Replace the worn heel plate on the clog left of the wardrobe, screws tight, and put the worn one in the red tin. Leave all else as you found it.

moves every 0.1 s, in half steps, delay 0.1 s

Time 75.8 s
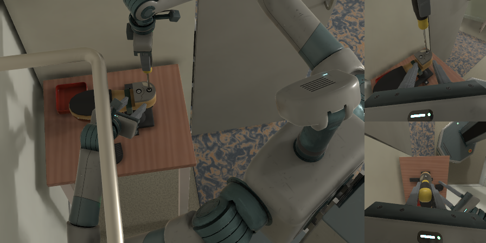C562 R472811468500600501503501400031e548757502 L461842452531560574592500461050e434839326

R504490500500580500500
R504492500502624501500
R504496500502642501500
R504498500500650500500e501486498
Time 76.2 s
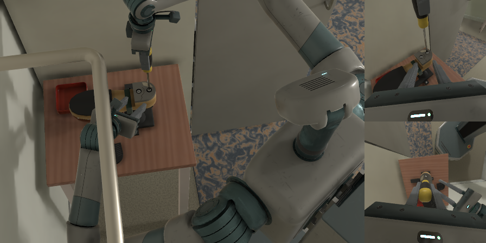C562 R472810468500600501478501402031e548755502 L461842452531560574592500461050e434839326

R504498500500652500500
R504498500500652500500
R504498500500652500500e501480496
R503496499500652500500
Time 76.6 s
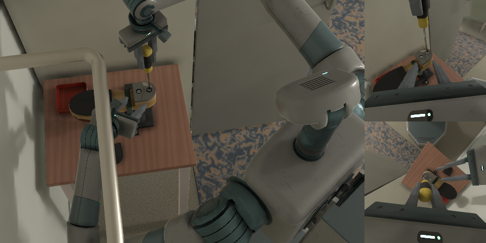C562 R472811468501600501414501449031e548753502 L461842452531560574592500461050e434839326

R503496499500652500500
R503496499500652500500e503482497
R502498501500652500500
R504498500500652500500e505478498
